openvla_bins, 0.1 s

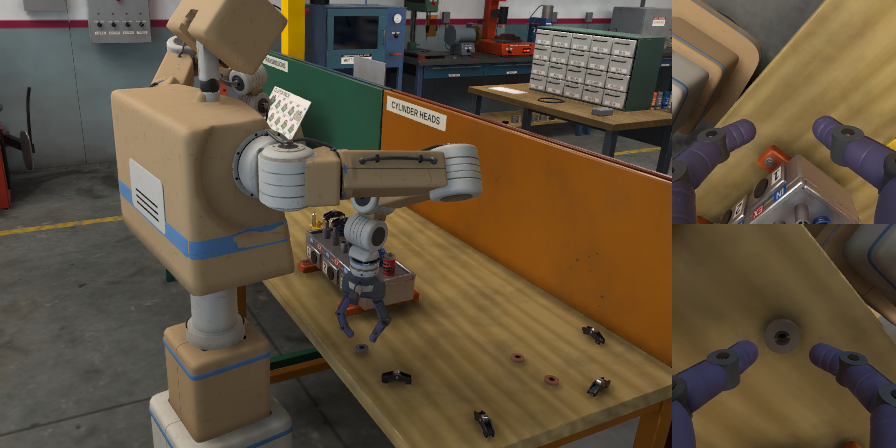R 55 233 1332, -2 93 37, -94 -14 31, 33, tips 0 -25 146, 0 25 147. L -221 -95 1713, -3 93 37, 34 -34 88, 37, tips 0 27 146, 0 -26 146. Base. Camera 750, 3 -93 -37

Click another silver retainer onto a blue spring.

128 130 129 128 128 129 67 128 128 128 128 128 128 128 128 128 128 128 128 75 128 128 128 128 128 128 128 128 128
